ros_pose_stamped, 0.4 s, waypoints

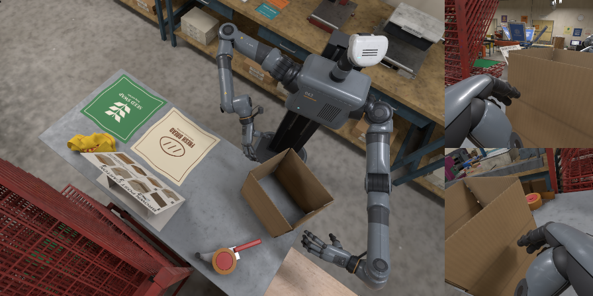R 369 -149 237, -9 79 -60, 97 -8 -24, 96, tips 16 -13 122, 29 106 123, 6 107 124, -18 107 121. L 611 209 223, -54 -46 -70, -45 87 -23, 96, tips 16 13 122, 29 -106 123, 6 -107 125, -18 -107 121. Base. Camera 921 -151 1299, -40 -13 -91, -45 89 7
right_pose: {position: {x: 0.3695, y: -0.1486, z: 0.2371}, orientation: {x: -0.693, y: -0.566, z: -0.244, w: 0.374}}
right_gripper: {position: 0.0960}
right_thumb: {thumb_x: 0.0165, thumb_y: -0.0127, thumb_z: 0.1219}
right_index: {index_x: 0.0290, index_y: 0.1059, index_z: 0.1235}
right_middle: {middle_x: 0.0056, middle_y: 0.1066, middle_z: 0.1243}
right_ring: {ring_x: -0.0180, ring_y: 0.1070, ring_z: 0.1214}
left_pose: {position: {x: 0.6114, y: 0.2088, z: 0.2234}, orientation: {x: 0.176, y: -0.905, z: 0.191, w: 0.338}}
left_gripper: {position: 0.0960}
left_thumb: {thumb_x: 0.0165, thumb_y: 0.0128, thumb_z: 0.1217}
left_index: {index_x: 0.0291, index_y: -0.1063, index_z: 0.1233}
left_middle: {middle_x: 0.0056, middle_y: -0.1068, middle_z: 0.1248}
left_ring: {ring_x: -0.0180, ring_y: -0.1068, ring_z: 0.1211}
base: {forward: 0.0000, left: 0.0000, turn_left: 0.000}

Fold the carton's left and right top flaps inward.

right_pose: {position: {x: 0.3686, y: -0.1530, z: 0.2496}, orientation: {x: -0.670, y: -0.657, z: -0.186, w: 0.291}}
right_thumb: {thumb_x: 0.0166, thumb_y: -0.0130, thumb_z: 0.1218}
right_index: {index_x: 0.0295, index_y: 0.1059, index_z: 0.1239}
right_middle: {middle_x: 0.0056, middle_y: 0.1067, middle_z: 0.1242}
right_ring: {ring_x: -0.0184, ring_y: 0.1069, ring_z: 0.1214}
left_pose: {position: {x: 0.6110, y: 0.2160, z: 0.2386}, orientation: {x: 0.125, y: -0.946, z: 0.145, w: 0.260}}
left_thumb: {thumb_x: 0.0167, thumb_y: 0.0122, thumb_z: 0.1220}
left_index: {index_x: 0.0293, index_y: -0.1058, index_z: 0.1233}
left_middle: {middle_x: 0.0056, middle_y: -0.1070, middle_z: 0.1248}
left_ring: {ring_x: -0.0180, ring_y: -0.1069, ring_z: 0.1211}
